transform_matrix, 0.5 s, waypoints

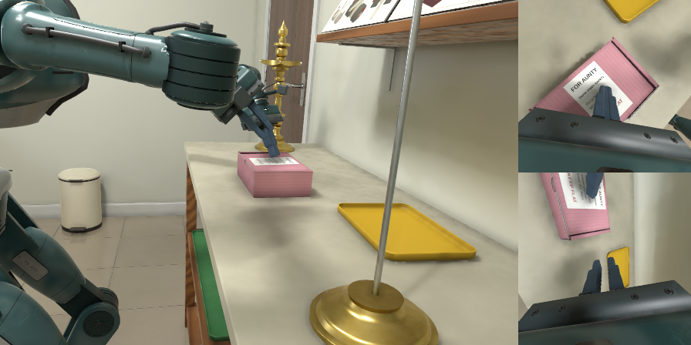R 512 -60 968, 71 5 -71, 70 4 71, 13. L 588 75 889, 27 -45 -85, -86 -51 0, 0. Base. Camera 244 -865 1096, 30 92 -25, 95 -30 6
right matrix: -0.064 0.704 0.707 0.512 0.998 0.042 0.048 -0.060 0.004 0.709 -0.706 0.968; gripper: 0.013
left matrix: 0.437 -0.858 0.269 0.588 -0.731 -0.513 -0.450 0.075 0.524 0.000 -0.851 0.889; gripper: 0.000
base: 0.000 0.000 0.000

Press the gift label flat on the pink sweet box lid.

right matrix: -0.066 0.707 0.704 0.512 0.998 0.047 0.047 -0.062 0.000 0.706 -0.708 0.969
left matrix: 0.438 -0.858 0.267 0.560 -0.731 -0.513 -0.451 0.078 0.524 0.003 -0.852 0.871
